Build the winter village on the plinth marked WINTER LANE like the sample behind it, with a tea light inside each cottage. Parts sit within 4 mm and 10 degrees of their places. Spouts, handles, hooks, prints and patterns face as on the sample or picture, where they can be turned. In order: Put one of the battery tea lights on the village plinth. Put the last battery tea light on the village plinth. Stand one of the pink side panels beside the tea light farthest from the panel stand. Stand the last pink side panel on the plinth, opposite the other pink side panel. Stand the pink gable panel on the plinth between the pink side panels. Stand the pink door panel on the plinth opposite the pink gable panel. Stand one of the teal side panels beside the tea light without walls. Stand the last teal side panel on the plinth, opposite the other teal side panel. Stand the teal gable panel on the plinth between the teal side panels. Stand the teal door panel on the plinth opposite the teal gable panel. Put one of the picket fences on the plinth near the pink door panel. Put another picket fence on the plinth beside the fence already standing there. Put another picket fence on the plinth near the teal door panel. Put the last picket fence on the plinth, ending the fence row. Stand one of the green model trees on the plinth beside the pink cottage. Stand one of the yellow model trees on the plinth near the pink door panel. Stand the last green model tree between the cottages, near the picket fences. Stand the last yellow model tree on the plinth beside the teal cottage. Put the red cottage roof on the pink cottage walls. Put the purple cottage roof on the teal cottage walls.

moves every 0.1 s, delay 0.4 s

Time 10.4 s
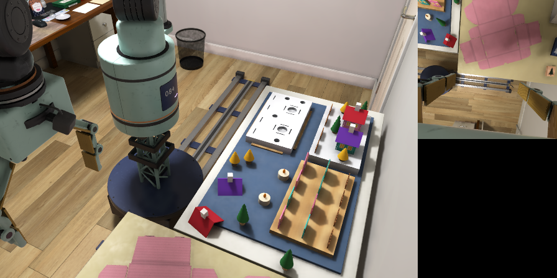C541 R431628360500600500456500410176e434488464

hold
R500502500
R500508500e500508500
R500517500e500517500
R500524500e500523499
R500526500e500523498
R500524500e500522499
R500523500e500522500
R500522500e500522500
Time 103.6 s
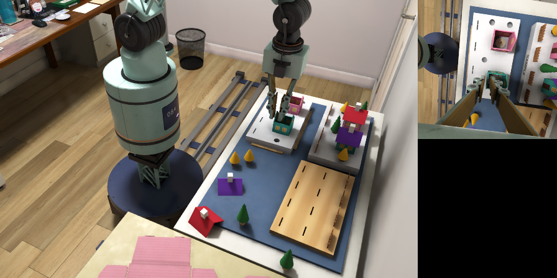C541 R556682498500600500590500457015e505495529

hold
R500494500
R500487500500500500503
R501478499
R503473497
R507470490
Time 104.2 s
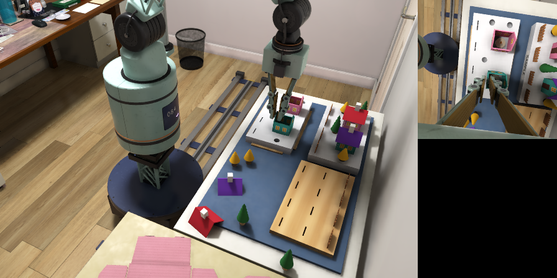C541 R556681498500600500590500457013e504495529

R512471482
R521478470
R527485462500501501500
R534494452
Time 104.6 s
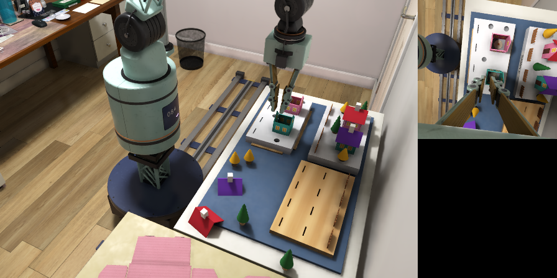C541 R557672498501600500590500457016e498492532

R538499447
R540502442499501499500
R541502441
R540503442498501499500
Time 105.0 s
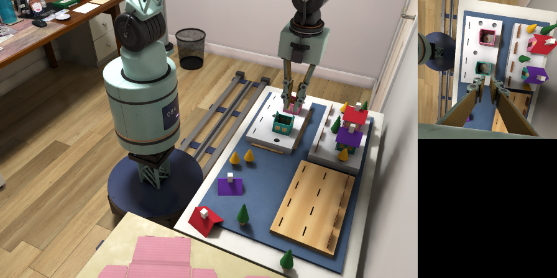C541 R566663485500600501590501456016e497492530

R541507443498501499500
R537516448
R533524453
R526533463
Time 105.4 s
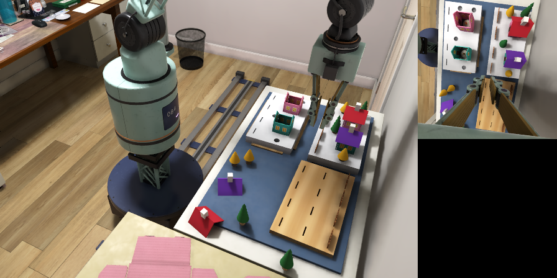C541 R585663459499600502589502455016e512505513

R519537472497501498500
R512538483
R507536491
R502528497
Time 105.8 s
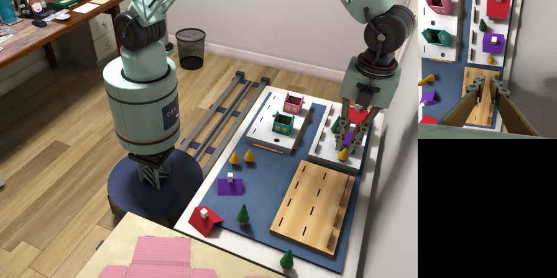C541 R597669442498600502589503455016e521516502

R500519499
R500509500
hold
hold
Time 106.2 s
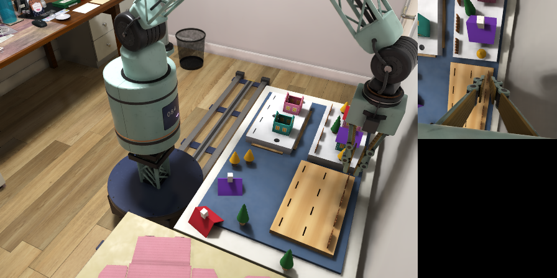C541 R602684436499600501589502454016e529527494

hold
R500504500
R500508500
R500512500
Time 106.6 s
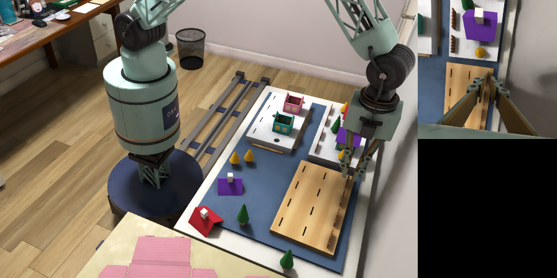C541 R602687436500600500589500454016e531528493

R500513500
R500511500
R500509500500500500484
R500505500
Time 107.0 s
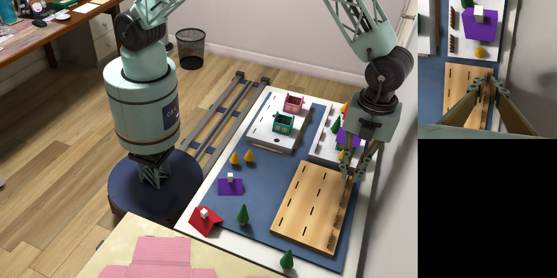C541 R602689436500600500589500454016e531529493

R500503500
hold
hold
hold
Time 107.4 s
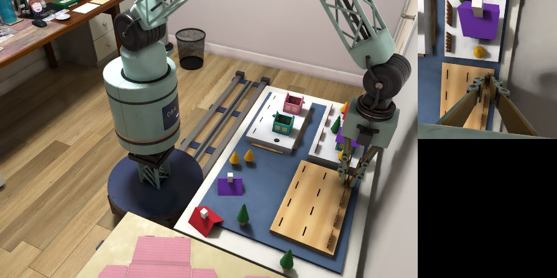C541 R602694436500600500589500454016e533531492

hold
hold
R500494500
R500486500
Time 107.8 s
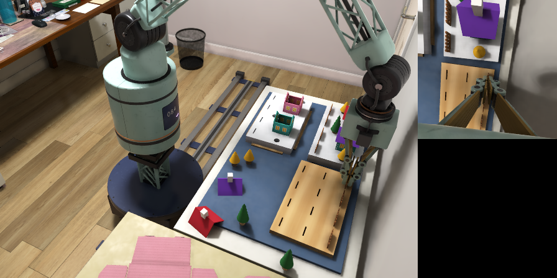C541 R602694436500600500589500454001e533532491

R500474500
R500466500
R500459501
R499456504
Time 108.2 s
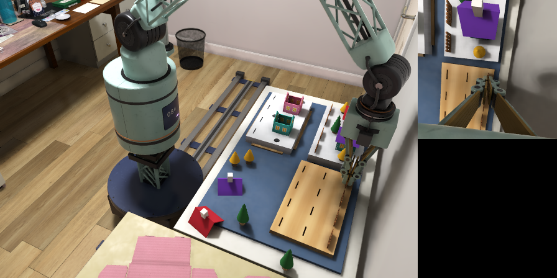C541 R602692436500600500589500454001e532530492

R496455512
R492458522
R488466534
R484474545
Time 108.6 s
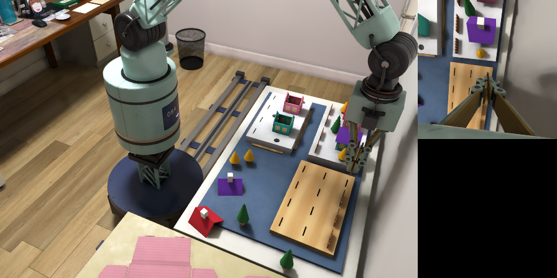C541 R602678436500600499589499454001e528525495

R481485556501499501500
R478493563
R476499567
R476500568
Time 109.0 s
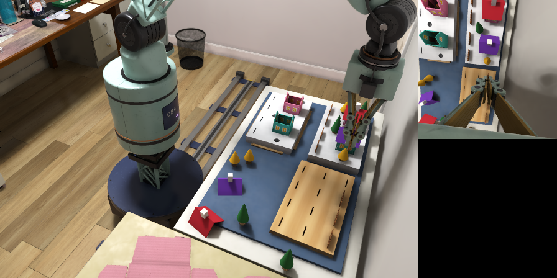C541 R597661449501600499589499454001e518510509

R476501569503499501500
R476500569
R476500569
R476501569
